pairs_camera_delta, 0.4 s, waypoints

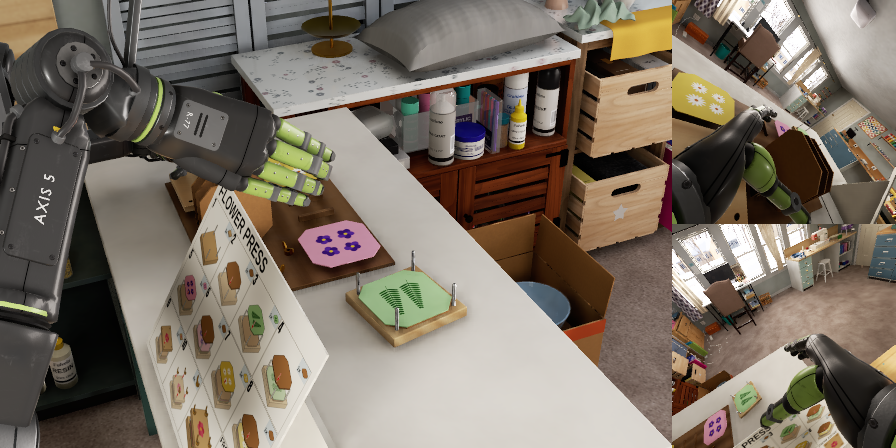R -66 -77 850, 28 13 95, 91 28 -30, 96, tips 15 -12 123, 21 106 124, 4 106 125, -13 107 122, -28 104 102. L -212 -99 1585, 36 56 -75, -93 21 -29, 96, tips 15 33 110, 21 -126 111, 4 -127 112, -12 -127 108, -30 -122 86. Base. Camera 870, -4 -84 -54

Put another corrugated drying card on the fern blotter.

R: position x=+0 y=+0 z=+0 rotation rx=+0.1 ry=+0.0 rz=+0.1 | L: position x=+13 y=+24 z=-24 thumb thumb_x=+0 thumb_y=-1 thumb_z=+0 middle middle_x=+0 middle_y=+0 middle_z=+0 little little_x=+0 little_y=+0 little_z=+0 | base forward=+0 left=+0 turn_left=+0.0
